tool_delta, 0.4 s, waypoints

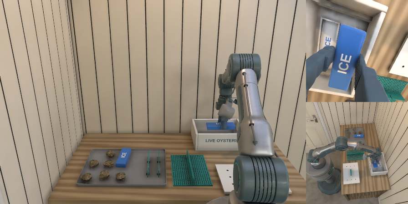R 366 623 1281, 1 100 -4, -2 -4 -100, 49. Base. Camera 755, -1 35 94, 100 2 0

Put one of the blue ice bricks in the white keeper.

R500494557500499502491 B500500500
